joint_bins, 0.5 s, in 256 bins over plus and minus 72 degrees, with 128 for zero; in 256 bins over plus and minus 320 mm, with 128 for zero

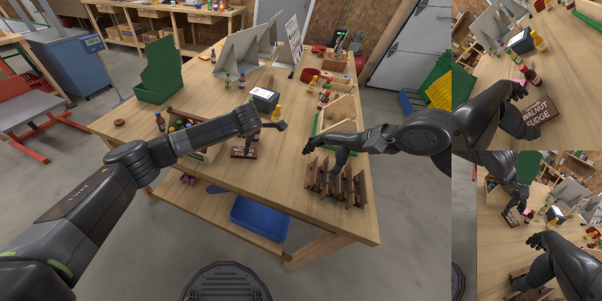R joints 35 77 -25 124 84 -64 18, 398 -281 983, -7 16 -98, 91 42 0, 86, tips 15 -3 125, 21 97 126, 4 97 125, -12 98 122, -28 98 106. L joints 72 3 -74 77 34 -82 63, 553 -84 904, -1 1 -100, -99 11 1, 76, tips 15 -1 124, 21 -92 125, 4 -92 125, -12 -93 122, -28 -94 108. Torso joints 291. Base. Head 0 46. Camera 93 -3 1380, 67 0 -75, 0 -100 0

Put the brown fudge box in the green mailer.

128 128 128 128 128 128 128 227 128 128 128 128 128 128 128 128 128 128 128 128 128 128 128 127 128 127 127 127 130 128 195 128 127 128 128 129 128 128 129 128 128 129 128 128 129 129 128 128 128 128 128 128
